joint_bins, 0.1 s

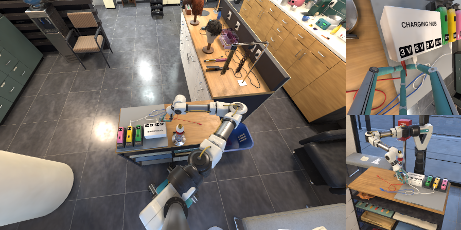R joints 74 87 -87 127 90 -50 24, 487 -323 51, 28 41 -87, 92 14 36, 5, tips 0 -7 198, 12 8 199, -4 1 198. Torso joints 368. Base. Head -42 60. Camera 50 -57 1026, 37 -33 -87, -67 -74 0

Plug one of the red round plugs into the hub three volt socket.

128 128 128 127 129 128 127 6 128 128 128 128 128 128 128 128 128 128 128 128 128 128 128
